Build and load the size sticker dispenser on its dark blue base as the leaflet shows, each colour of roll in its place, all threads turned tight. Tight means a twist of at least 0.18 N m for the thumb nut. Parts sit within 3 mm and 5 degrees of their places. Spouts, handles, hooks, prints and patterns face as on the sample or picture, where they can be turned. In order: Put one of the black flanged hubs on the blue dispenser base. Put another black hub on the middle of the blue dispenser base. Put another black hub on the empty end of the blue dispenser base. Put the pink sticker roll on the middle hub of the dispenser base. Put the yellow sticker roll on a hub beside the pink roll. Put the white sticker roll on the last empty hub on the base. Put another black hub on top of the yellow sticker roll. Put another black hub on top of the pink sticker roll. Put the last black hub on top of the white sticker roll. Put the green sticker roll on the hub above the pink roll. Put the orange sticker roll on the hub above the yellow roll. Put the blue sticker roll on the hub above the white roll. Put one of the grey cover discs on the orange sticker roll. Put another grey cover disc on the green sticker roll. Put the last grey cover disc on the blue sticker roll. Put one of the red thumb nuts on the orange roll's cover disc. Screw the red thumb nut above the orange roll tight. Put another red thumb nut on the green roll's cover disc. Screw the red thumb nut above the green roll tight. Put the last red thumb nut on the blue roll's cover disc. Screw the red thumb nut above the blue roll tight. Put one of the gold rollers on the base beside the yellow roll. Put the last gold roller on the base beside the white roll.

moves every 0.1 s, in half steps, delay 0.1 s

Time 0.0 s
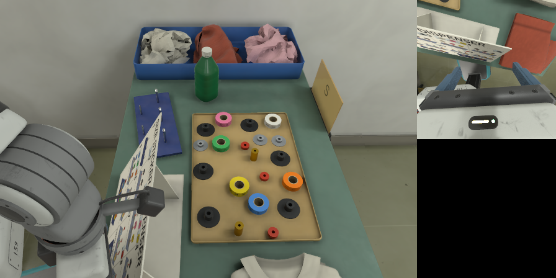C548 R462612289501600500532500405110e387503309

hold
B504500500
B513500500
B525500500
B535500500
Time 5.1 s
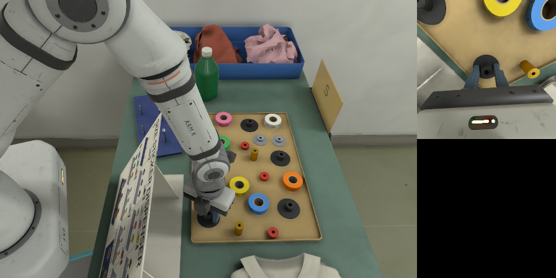C548 R501676343501600500588499452030e464532335

R500498500500500500488
hold
hold
R500500500
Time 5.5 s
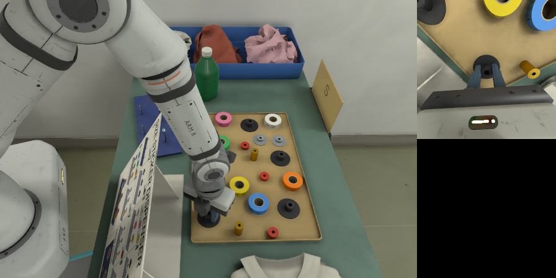C548 R501676343501600500588499452022e464532335

R500500500500500500495
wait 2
R500488500
R500472500
R501446503
R503426506500502500500
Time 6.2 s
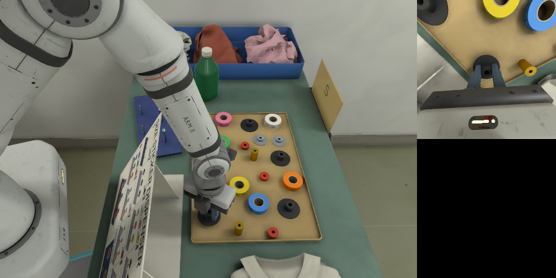C548 R501673343501600500588499452022e463531335

R509410524500506500500
R515410541500510500500
R524428567499512502500
R528452588499512502500
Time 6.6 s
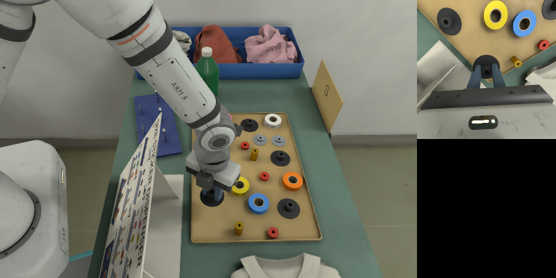C548 R503656349502600500585499448022e452522335

R517466602500512500500
R497468605503512499500
R471466601503514499500
R456466595502514501500
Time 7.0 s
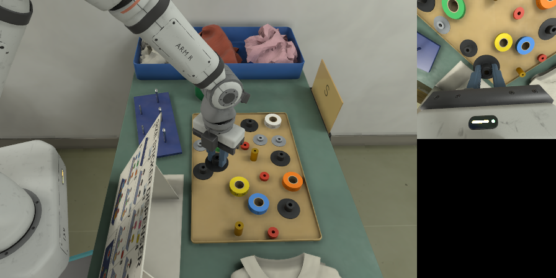C548 R505648369501600500581499441022e448521343

R442468589500514500500
R431468583500514500500
R422466575502514501500
R418468570502514501500
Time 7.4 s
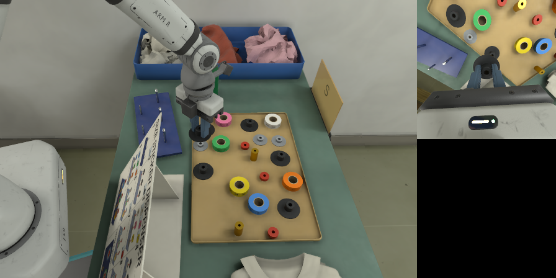C548 R494642385501600500575499434022e439517350

R415474566502514501500
R413488563500512500500
R421516556500512500500
R434546545502510501500
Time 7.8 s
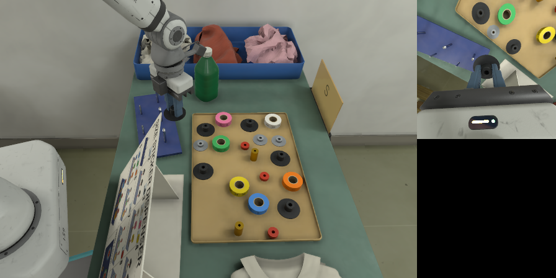C548 R477637398501600500568499427022e428514353

R460570530501510503500
R478578515501508503500
R493564505
R497542501
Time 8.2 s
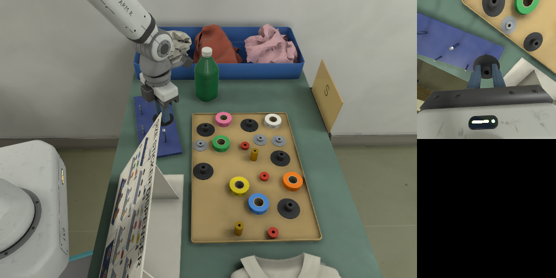C548 R467651405500600500563500422022e430518362

R500518500501500498500
hold
hold
hold
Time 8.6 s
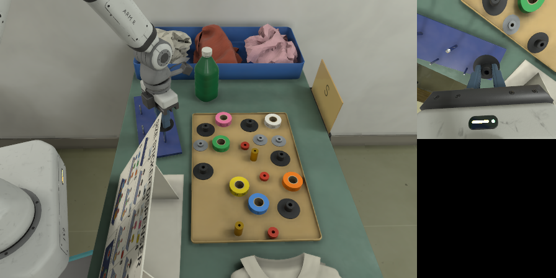C548 R467655405501600501563500422022e432521365

hold
R498512499
R499524497
R498528499497500498500
R500520500493500496500
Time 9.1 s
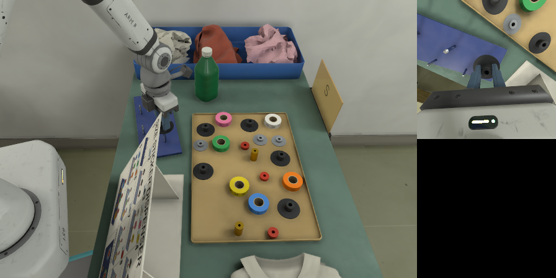C548 R467658405501600500563500422022e433522366

R496512502494500494500
R496510502494500494500
R497512501
R499514502500500500500
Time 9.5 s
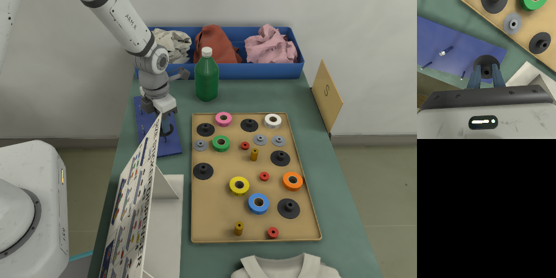C548 R467661405505600496562494422022e433524369

R500514500506500506500
R501512498509500508500
R501506498508500507500
R501502498
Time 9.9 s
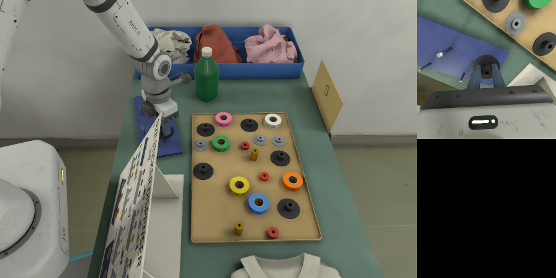C548 R467664405501600500563499422022e435525370

hold
hold
R500508500
R500518500
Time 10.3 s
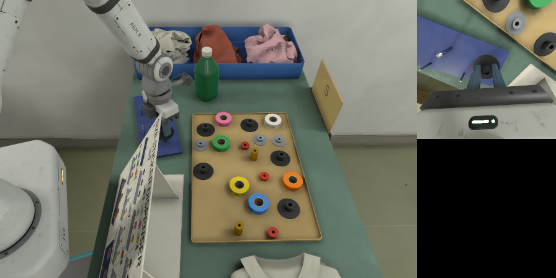C548 R467664405501600500563500422022e436525369

R500530500
R500534500
R498536499
R500532500
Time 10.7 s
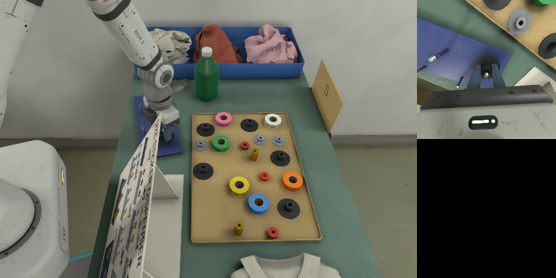C548 R467670405501600500563500422022e438528372

R500524500
R500514500500500500517
R500506500
hold
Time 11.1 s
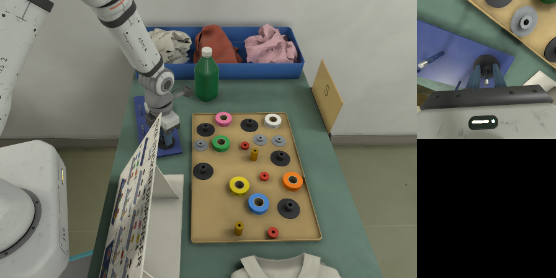C548 R467674405501600500563500422029e441532375

hold
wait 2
R500488500500500500503
R500472500
R498444499
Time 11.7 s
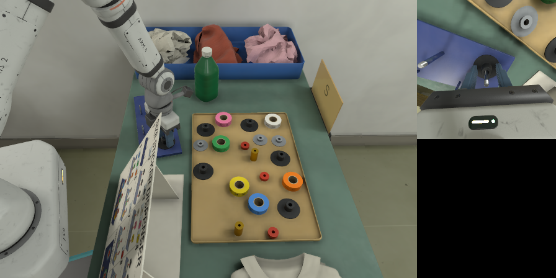C548 R467674405501600500563500422039e441532375

R502424501
R513420505500498500500
R530436513500496500500
R557468526500494500500
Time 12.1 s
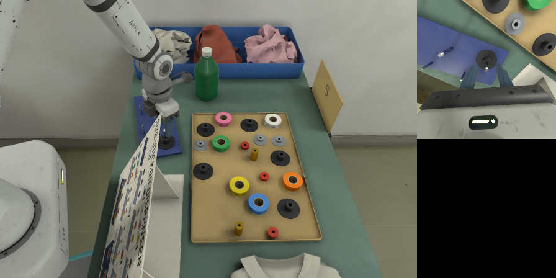C548 R468661405501600500563500422042e435524368

R579498539500494500500
R596524546500494500500
R597536547500494500500
R589544542500494500500
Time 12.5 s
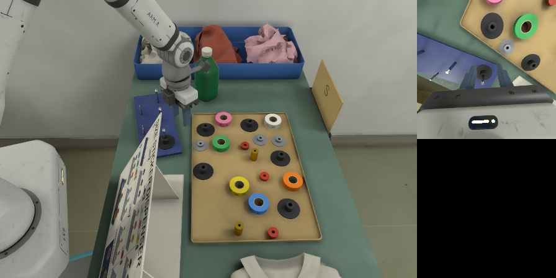C548 R480657411501600500566500425042e441528370

R574548536
R547544523501498498500
R522534510
R503516502
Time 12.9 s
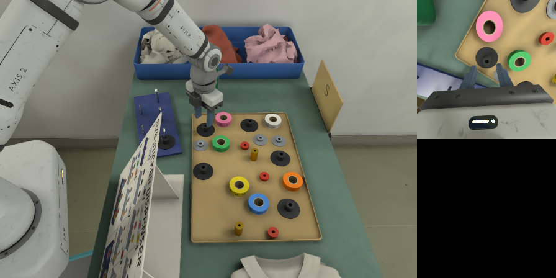C548 R497667420500600500568500427042e451541376

R500506500
hold
hold
R500506500
R500514500
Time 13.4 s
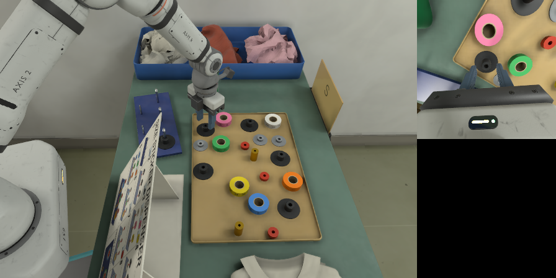C548 R498670420501600500568500427042e452543376

R500524500
R499526502500500500489
R500526500
R502520501
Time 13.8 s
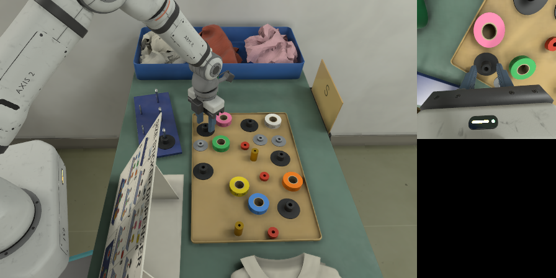C548 R498674420501600500568500427042e453545378

hold
hold
R498500499
R498500499500500500487
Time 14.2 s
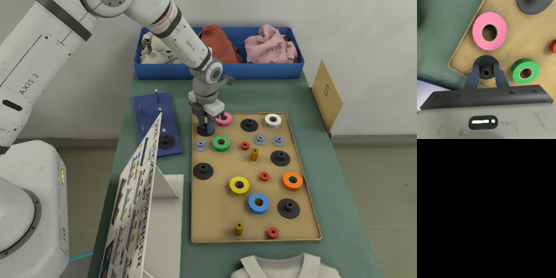C548 R498676420501600501568500427031e454547378

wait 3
R500500500500500500495
hold
hold
R500486500
R495470501
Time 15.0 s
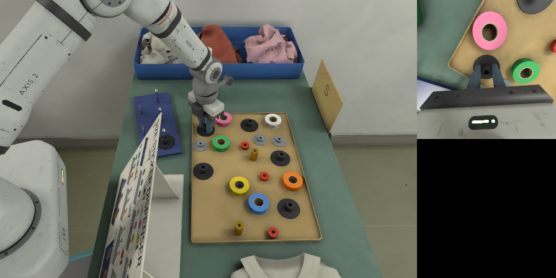C548 R498676420501600501568500427022e454547378

R476448505500498500500
R455434511500496500500
R428430516500494500500
R410436520499494502500
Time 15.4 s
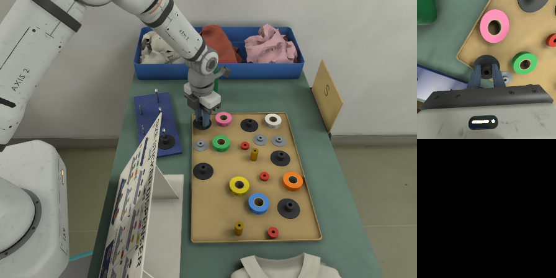C548 R494667421501600501569500428022e449540377

R397446521499494502500
R396454523499494502500
R402470522
R416484518500496500500
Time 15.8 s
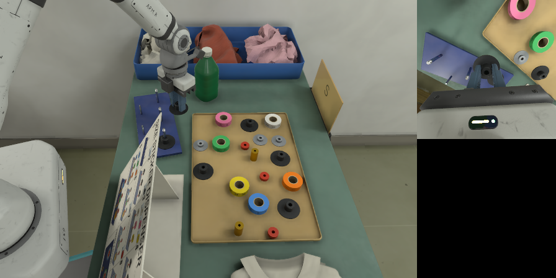C548 R474656425501600500572500431022e436529375

R445504512
R474516506
R492516502
hold
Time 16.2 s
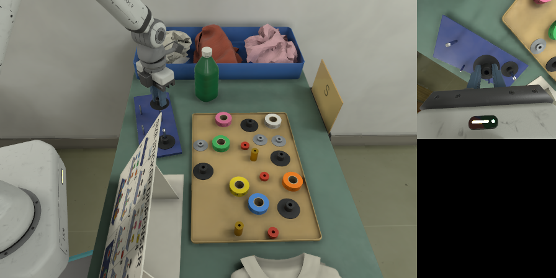C548 R462655428501600500574499432022e429527377

hold
hold
hold
R500506500
R500514500
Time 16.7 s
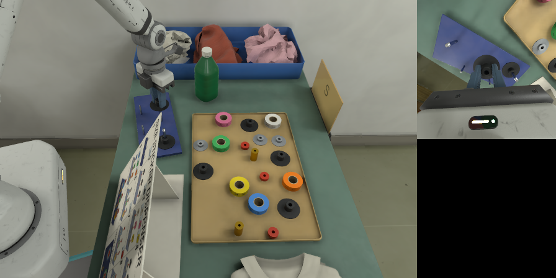C548 R462657428501600500574500432022e429527377

R500518500499500497500
R500516500496500495500
R497512501495500493500
R496512502494500494500
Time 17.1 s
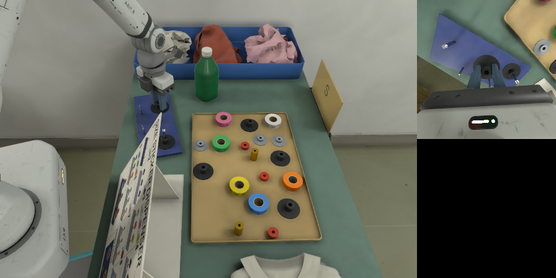C548 R462660428502600499574498432022e430529379

R496512502
R499512502500500500500
R500514500506500506500
R501512498508500509500
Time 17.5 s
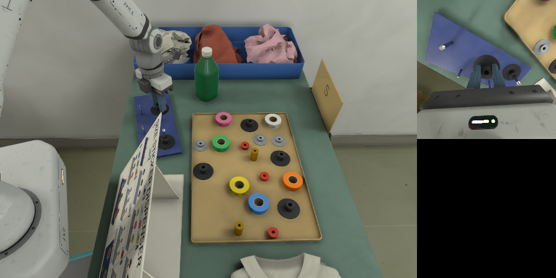C548 R462662428505600496573494432022e429531381

R501508498507500508500
hold
hold
hold
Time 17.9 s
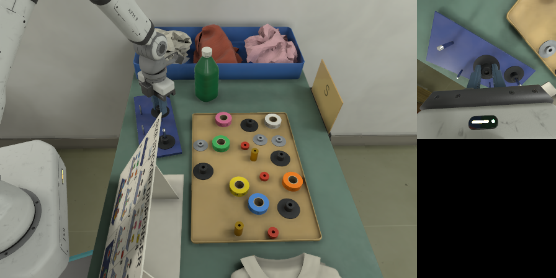C548 R462664428500600501574500432022e432531381

R500508500
R500518500
R500528500
R500534500
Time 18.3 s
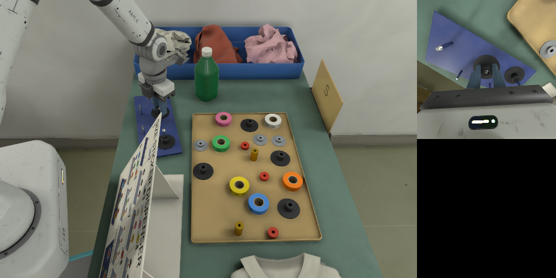C548 R462665428500600501574500432022e432532382

R500536500
R500534500
R500524500
R501514498501500498516
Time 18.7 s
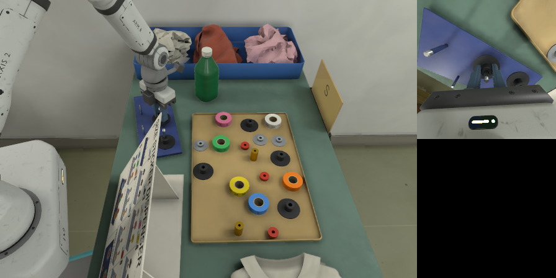C548 R462673428500600500574500432022e434537385

R499506497
R498502499500500500500
hold
hold
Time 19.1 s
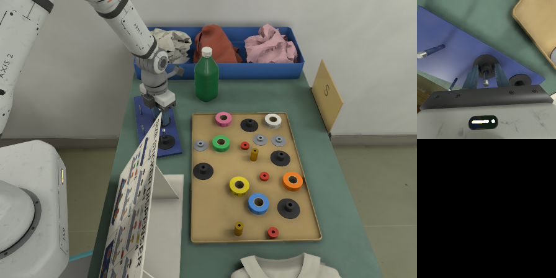C548 R462675428501600501574500432038e435538386

hold
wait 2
R500486500
R500470500
R500442500
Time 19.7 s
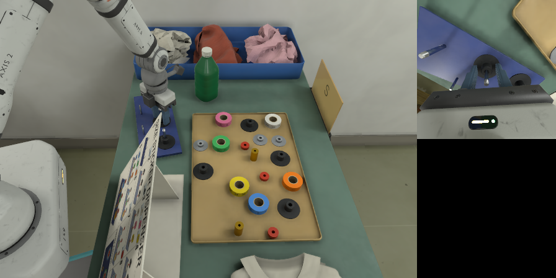C548 R462673428501600501574500432038e435537385

R503424499
R517420498
R536434498
R568460498
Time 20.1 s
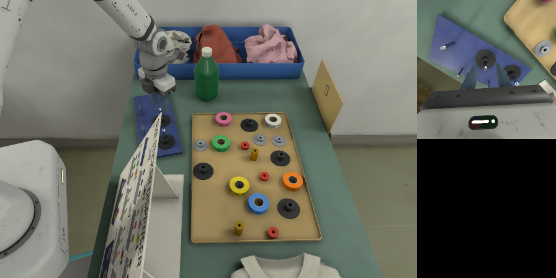C548 R464659428501600501574500432038e431529379

R596484498500500500503
R613504496
R617512494
R616516496500502500500
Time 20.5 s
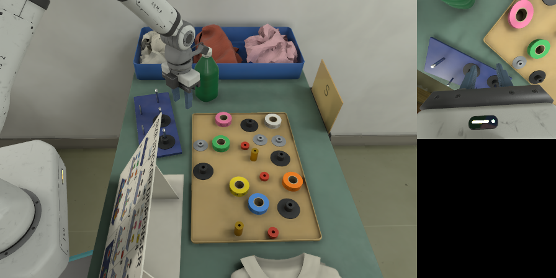C548 R483656427500600501574500432041e439531376

R616516496
R618518497
R616518496
R616520496
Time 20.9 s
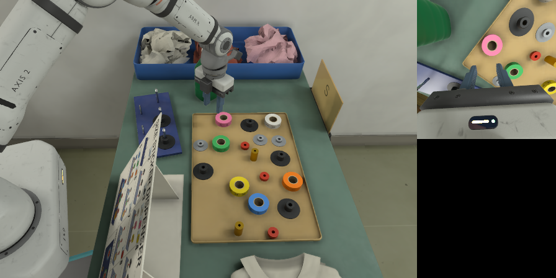C548 R504659427500600501573501432041e452542376

R613524496
R604530496
R588534496
R557534498
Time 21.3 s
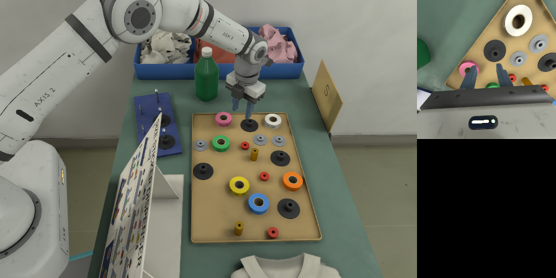C548 R529665426500600501573501432041e464557376

R528530500
R506518501
hold
hold
